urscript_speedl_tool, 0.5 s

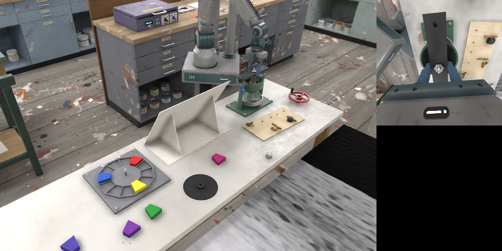R 356 740 1549, 0 100 0, 67 0 -74, 42. Base. Camera 952, 0 58 82, 100 0 0

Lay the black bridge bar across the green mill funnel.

speedl(in_tool([0.000, 0.000, 0.017, 0.00, 0.00, 0.00]), a=5)
rq_move(182)
set_base([0.000, 0.000, 0.000])
